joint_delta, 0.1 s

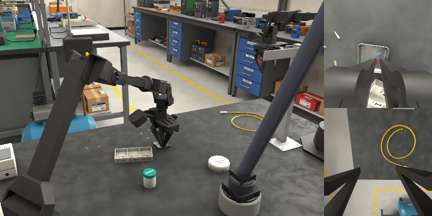R joints 0 -3 99 0 87 -1, 394 -469 198, -4 1 -100, -1 100 1, 66. L joints 57 37 75 0 67 152, 336 46 14, 0 0 -100, -100 -10 0, 8. Camera -417 434 513, 82 -42 -40, -46 -89 1

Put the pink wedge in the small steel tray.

L500500500500500500499
